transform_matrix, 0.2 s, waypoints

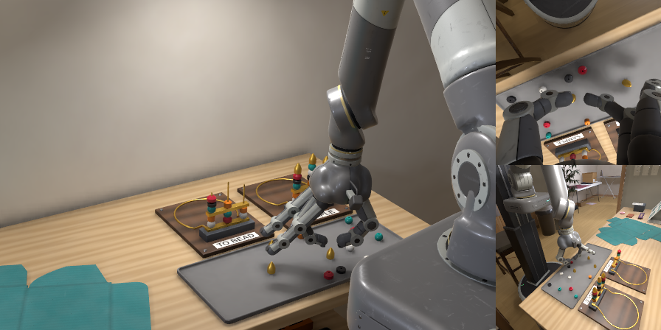R 499 -200 58, 3 4 -100, 56 83 5, 17, tips 0 -22 158, 30 119 162, 0 19 160, -30 122 159. Camera -307 724 782, 68 -60 -42, -65 -76 3
matrix: -0.830 0.557 0.033 0.499 0.558 0.829 0.043 -0.200 -0.003 0.054 -0.999 0.058; gripper: 0.017; thumb: 0.000 -0.022 0.158; index: 0.030 0.119 0.162; middle: 0.000 0.019 0.160; ring: -0.030 0.122 0.159

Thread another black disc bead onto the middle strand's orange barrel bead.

matrix: -0.828 0.560 0.031 0.480 0.561 0.827 0.043 -0.206 -0.002 0.053 -0.999 0.042; gripper: 0.018; thumb: 0.000 -0.021 0.158; index: 0.030 0.124 0.156; ring: -0.030 0.126 0.155
